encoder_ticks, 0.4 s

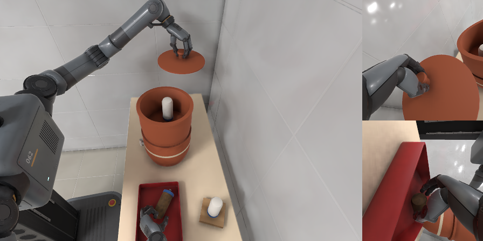R joints 24 71 -49 107 133 -53 -158, 442 -156 39, 48 64 -60, -80 60 -1, 58, tips 17 10 123, 27 84 125, 6 85 124, -13 40 65. L joints 58 67 -13 71 88 -88 -24, 656 426 428, 8 -6 -100, -81 58 -10, 19, tips 17 -29 123, 25 -65 125, 6 -64 124, -14 -58 121. Torso joints 551. Camera 470 -431 908, 15 66 -74, 98 -20 2
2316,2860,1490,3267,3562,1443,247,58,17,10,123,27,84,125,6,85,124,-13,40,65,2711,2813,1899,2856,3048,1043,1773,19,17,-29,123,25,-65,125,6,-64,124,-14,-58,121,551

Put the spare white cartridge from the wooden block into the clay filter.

2303,2936,1558,3339,3585,1432,341,56,17,11,123,27,83,125,6,83,125,-13,40,67,2712,2814,1900,2858,3048,1041,1775,4,22,-66,107,23,-41,115,6,-49,117,-14,-58,121,552
